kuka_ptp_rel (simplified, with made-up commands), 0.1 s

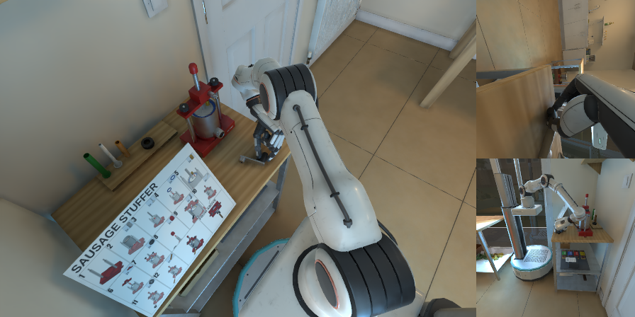R joints 35 72 60 -54 127 69, 441 -282 780, -21 65 -73, -95 -32 -1, 6, tips 22 46 176, 23 84 178, 10 63 91, -14 58 81, -31 58 73. Torso joints 571. Base. Camera 162 152 1614, 36 -37 -86, -77 -63 -5

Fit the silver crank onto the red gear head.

PTP_REL {A1 0.01, A2 -0.44, A3 0.32, A4 -0.12, A5 0.18, A6 -0.14}
GRIP(0.0)
SET_thumb({thumb_x 0.1, thumb_y 2.4, thumb_z -1.1})
SET_index({index_x 0.1, index_y -2.5, index_z -1.4})
SET_ring({ring_x 0.1, ring_y 1.0, ring_z -0.4})
